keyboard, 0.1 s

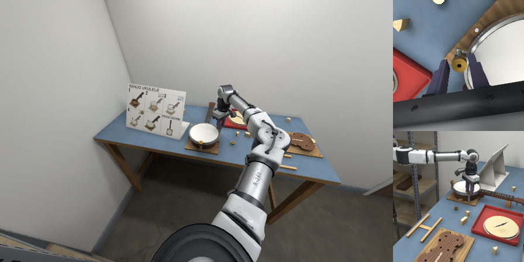R 148 511 625, 1 100 -1, -74 0 -68, 32. Base. Camera 603, 0 66 75, 100 0 0

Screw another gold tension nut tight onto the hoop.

> q3 z5
